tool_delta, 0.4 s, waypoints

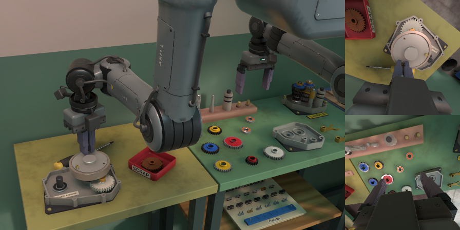R 293 526 1129, 0 100 0, 91 0 41, 94. L -195 588 831, 0 100 0, -73 0 -68, 8. Base. Camera 682, 3 50 87, 100 -5 0

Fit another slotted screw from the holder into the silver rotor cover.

R500500500 L500499503500500420499 B500500500
